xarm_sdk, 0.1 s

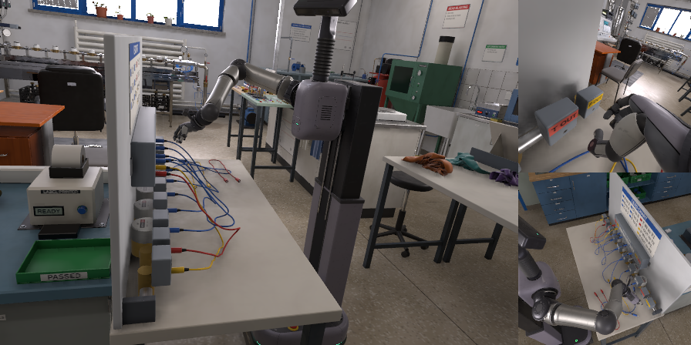R 565 -178 958, 51 13 -85, 25 -97 0, 12, tips 15 22 90, 14 57 92, 6 37 62, -9 34 55. Base. Camera 640 1282 1352, -28 -91 -32, -96 26 10
arm.set_servo_cartesian([565.1, -178.5, 958.4, -179.8, -32.1, 14.2])
arm.set_gripper_position(128)
arm.move_thumb(14.5, 22.0, 90.0)
arm.move_index(14.2, 56.9, 91.6)
arm.move_middle(5.5, 36.7, 62.1)
arm.move_ring(-8.5, 33.8, 55.2)
base.move(0.0, 0.0, 0.0)

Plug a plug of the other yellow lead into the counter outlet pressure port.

arm.set_servo_cartesian([554.3, -143.1, 963.2, -179.8, -32.1, 25.5])
arm.set_gripper_position(127)
arm.move_thumb(14.7, 22.2, 90.0)
arm.move_index(14.3, 57.6, 91.3)
arm.move_middle(5.5, 37.0, 61.5)
arm.move_ring(-8.6, 33.4, 55.6)
base.move(0.0, 0.1, 0.0)
